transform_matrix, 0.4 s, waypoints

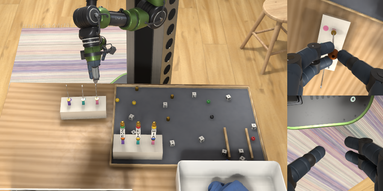R 74 -199 548, 0 -1 -100, 100 0 0, 27, tips 0 -23 145, 12 22 147, -12 22 147. L 519 225 1016, -1 0 -100, 61 79 0, 4, tips 0 11 146, 12 -10 147, -12 -10 146. Base. Camera 1283 1043 2102, -54 -42 -73, -63 78 2
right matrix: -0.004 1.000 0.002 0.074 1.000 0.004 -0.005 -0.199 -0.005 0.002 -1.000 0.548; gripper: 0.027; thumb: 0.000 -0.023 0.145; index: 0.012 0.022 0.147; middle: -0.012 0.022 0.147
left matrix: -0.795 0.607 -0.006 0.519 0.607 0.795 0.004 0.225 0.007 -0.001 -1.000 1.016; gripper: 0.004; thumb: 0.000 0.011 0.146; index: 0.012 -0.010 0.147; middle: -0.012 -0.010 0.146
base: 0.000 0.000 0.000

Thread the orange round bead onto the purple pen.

right matrix: -0.004 1.000 0.002 0.073 1.000 0.004 -0.006 -0.199 -0.006 0.002 -1.000 0.548; thumb: 0.000 -0.023 0.146; index: 0.012 0.021 0.147; middle: -0.012 0.021 0.147
left matrix: -0.699 0.715 -0.001 0.588 0.715 0.699 0.000 0.149 0.000 0.000 -1.000 1.013; gripper: 0.000; thumb: 0.000 0.005 0.144; index: 0.012 -0.005 0.145; middle: -0.012 -0.006 0.145
